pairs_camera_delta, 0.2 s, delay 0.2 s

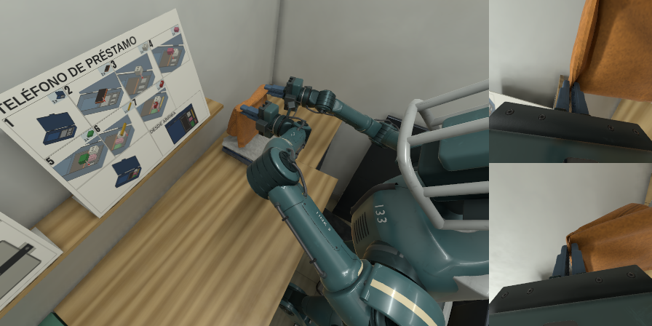R 86 -271 903, -91 -29 29, 3 65 76, 7. L 0 -180 834, -80 -44 42, 5 64 77, 6. Base. Camera 825, 0 -62 -79

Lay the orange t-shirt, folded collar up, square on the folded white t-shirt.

R: position x=-34 y=-16 z=+16 rotation rx=+0.5 ry=-0.4 rz=+0.3 grip=+1 | L: position x=-34 y=-16 z=+16 rotation rx=+0.3 ry=-1.3 rz=-0.2 grip=+1
